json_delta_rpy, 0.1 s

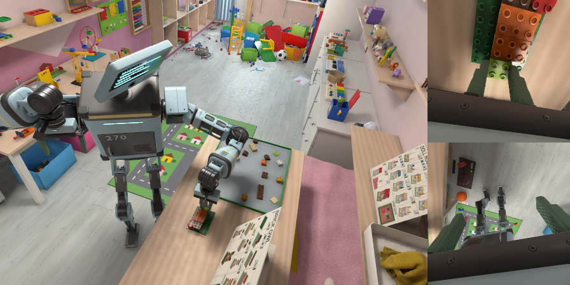R 398 -164 426, 0 0 -100, 0 -100 0, 110. L 435 348 48, 0 0 -100, -51 -86 0, 31. Base. Camera 1150 167 1081, -73 19 -65, 19 98 8

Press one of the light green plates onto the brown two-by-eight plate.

{"left": {"position": {"x": 0.0, "y": -0.1, "z": -2.6}, "grip": 0.00}}
